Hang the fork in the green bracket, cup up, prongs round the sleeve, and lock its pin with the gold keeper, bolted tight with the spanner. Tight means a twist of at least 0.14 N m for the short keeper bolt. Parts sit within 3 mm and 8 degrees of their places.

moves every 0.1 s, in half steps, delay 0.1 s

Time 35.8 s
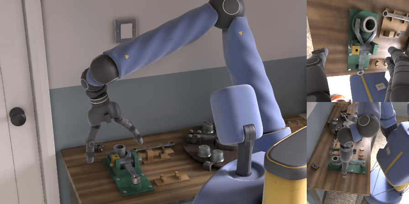C522 R466688615520598510588478542148t500413677i515584678m485585678e559575628

R531490518493460507500t500511500i500489500m500489500e558500536
R532492519492456506500t500508500i500489500m500489500e552514557
R536494522492456506500t500506500i500489500m500489500e559516559
R544496526492456506500t500505500i500489500m500489500
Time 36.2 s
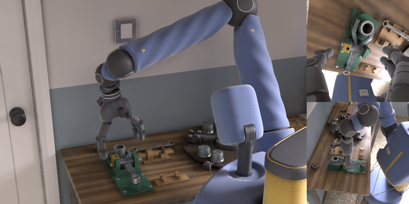C522 R472687619512599509574485566124t500425677i515571678m485572678e568576635

R554496531493464504500t500506500i500489500m500489500e575514548
R559500535495472503500t500507500i500489500m500489500e570530569
R560506539495478503500t500508500i500489500m500489500e569532564
R560508539497480502500t500509500i500489500m500489500e570522544
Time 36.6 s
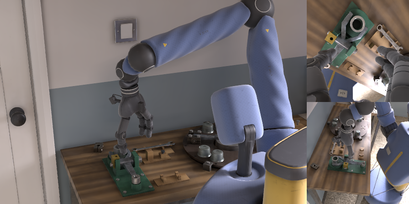C522 R484687627506600506554491584103t500432677i515558678m485558678e585580647

R560508537497480502500t500509499i500489498m500489498e573520533
R559514535497478502500t500509500i500489494m500489494
R558522536497476502500t500509500i500495498m500495498
R554528534497474502500t500509500i500497496m500496496e562544553
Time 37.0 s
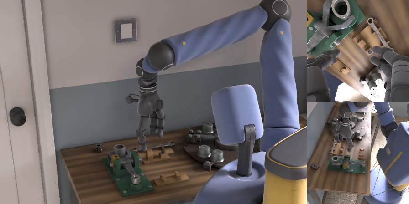C522 R498690636503600504539495592079t500443677i515544675m485544675e602585656

R545530528497474502500t500510497m500499498e548556562
R536530522496476501500t500500499i500498498m500498498e542548552
R527524516496482501500t500503500i500496499m500496499
R520516508498488501500t500502500i500499500m500499500
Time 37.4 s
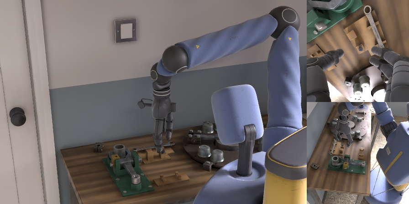C522 R508698643500600500520500598069t500450676i515542672m485542673e615596669

R509506503t500508499i500497500m500498500
R502500499500498500500t500510498i500496499m500496499
Rt500510498i500495499m500495499
Ri500496499
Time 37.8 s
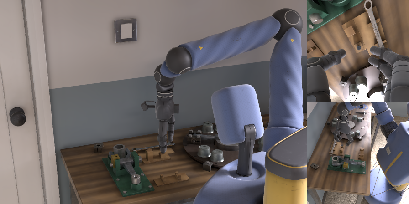C522 R509699644499600500517500599054t500461674i515538672m485538672e617598670

R501498497t500497494i500501494m500501494
R501508497t500501489i500494489m500494489
R501518497t500504486i500494490m500494490
R499522498t500507490i500492494m500492494
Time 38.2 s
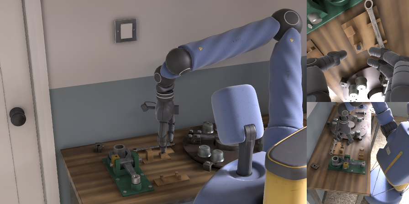C522 R509702644500600500517500599045t500464664i515532662m485532662e616599671

R499522498i500492498m500493498
R501518497t500503498i500487499m500487499
R501514497t500503500
R501510497t500505500i500495500m500495500
